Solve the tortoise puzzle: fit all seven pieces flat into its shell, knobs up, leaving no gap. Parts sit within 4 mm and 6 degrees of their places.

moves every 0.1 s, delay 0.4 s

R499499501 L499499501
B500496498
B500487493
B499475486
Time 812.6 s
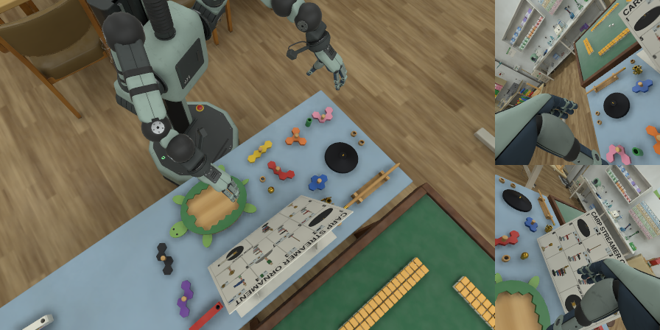C568 R485709319500600500587500451081t513490603i518589604m503590605r489590602e431631384 L561689397499600500413499549081t513510603i518411604m503411605r489410602e491635464

B499462479
B499452474
B498443469
B497439467
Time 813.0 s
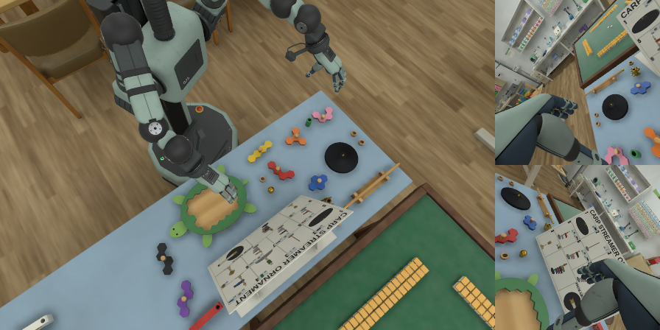C568 R482709316500600500586500450081t513490603i518589604m503590605r489590602e430631382 L559689393499600500414499550081t513510603i518411604m503411605r489410602e490635461

B497437466
B498439467
B498443469
L501500502 B498450472
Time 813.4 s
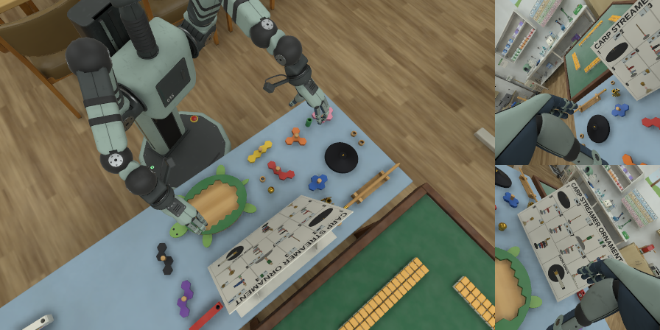C568 R459709293500600501582500443081t513490603i518589604m503590605r489590602e415631366 L543689364499600501418499557081t513510603i518411604m503411605r489410602e480635440

B498460477
R502498504 B499470483
B500483491
hold
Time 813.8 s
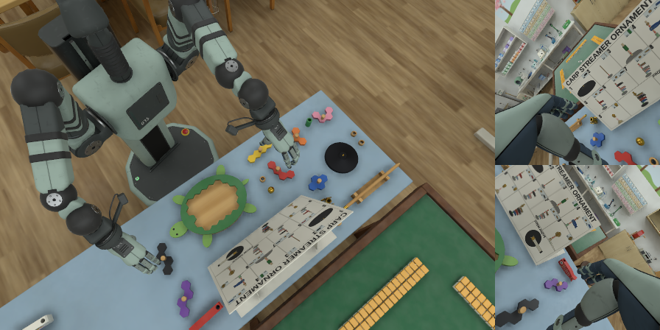C568 R430709269500600501576500435081t513490603i518589604m503590605r489590602e393631346 L520689331499600501424499565081t513510603i518411604m503411605r489410602e465635413

hold
hold
hold
hold
